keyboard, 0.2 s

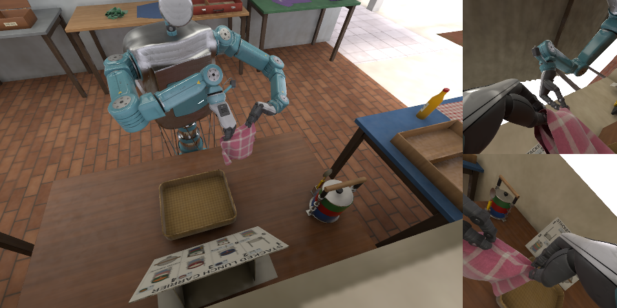R -8 571 533, -1 100 0, 43 0 -90, 0, tips 16 34 124, 22 48 125, 3 46 125. L 76 573 605, -58 38 -72, 23 93 29, 0, tips 14 -37 126, 21 -50 126, 6 -52 127. Base. Camera 1664, 1 79 62, 100 -1 0

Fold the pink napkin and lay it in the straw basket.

B -18 -60 5.3
